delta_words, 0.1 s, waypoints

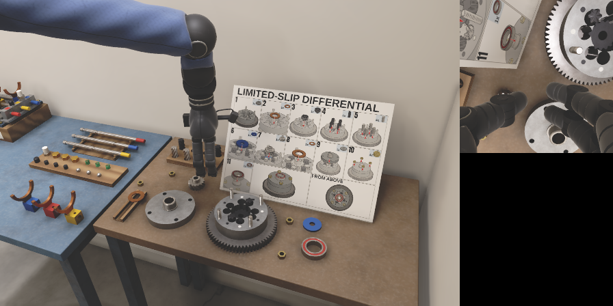R -90 606 818, 0 100 -3, -6 -3 -100, 20, tips 0 -22 176, 15 20 178, -15 21 178. Base. Camera 1524, -3 57 82, 100 6 0

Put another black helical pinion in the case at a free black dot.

R left 68 down 16 away 144 tipaway 1 ccw 49t500500500i500499500m500499500 B500500500
